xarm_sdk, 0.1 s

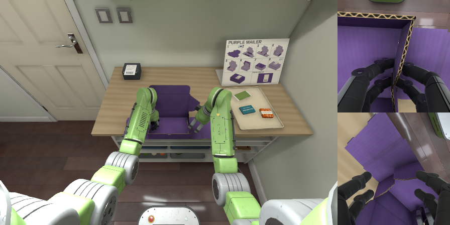R 542 -149 96, 22 17 -96, -82 57 -9, 76, tips 18 -46 147, 18 46 147, -18 46 146, -18 -46 147. L 568 99 17, 2 0 -100, -2 100 0, 0, tips 18 9 145, 18 -5 146, -18 -7 145, -18 7 145. Base. Head 0 53. Camera 106 0 759, 60 0 -80, 0 -100 0
right.set_servo_cartesian([541.8, -149.2, 96.1, -174.9, 15.2, -123.6])
right.set_gripper_position(510)
right.move_thumb(18.5, -46.0, 146.5)
right.move_index(18.4, 45.7, 146.5)
right.move_middle(-18.4, 46.1, 146.4)
right.move_ring(-18.4, -45.6, 146.7)
left.set_servo_cartesian([568.0, 98.9, 17.0, -180.0, 0.9, -179.0])
left.set_gripper_position(0)
left.move_thumb(17.9, 8.6, 145.5)
left.move_index(18.4, -4.9, 145.5)
left.move_middle(-18.4, -6.5, 145.1)
left.move_ring(-18.4, 6.7, 145.2)
base.move(0.0, 0.0, 0.0)
head.move(0.1, 52.9)

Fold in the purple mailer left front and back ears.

right.set_servo_cartesian([541.1, -156.8, 91.8, -172.9, 15.1, -109.3])
right.set_gripper_position(514)
right.move_thumb(18.5, -45.9, 146.7)
right.move_index(18.4, 46.1, 146.5)
right.move_middle(-18.4, 46.5, 146.4)
right.move_ring(-18.4, -46.6, 146.7)
left.set_servo_cartesian([562.4, 99.3, 4.8, -179.9, -0.2, -179.0])
left.set_gripper_position(2)
left.move_thumb(18.5, -3.1, 139.7)
left.move_index(18.4, 12.4, 136.3)
left.move_middle(-18.4, 10.4, 137.3)
left.move_ring(-18.4, -12.0, 136.0)
base.move(-0.1, 0.1, 0.0)
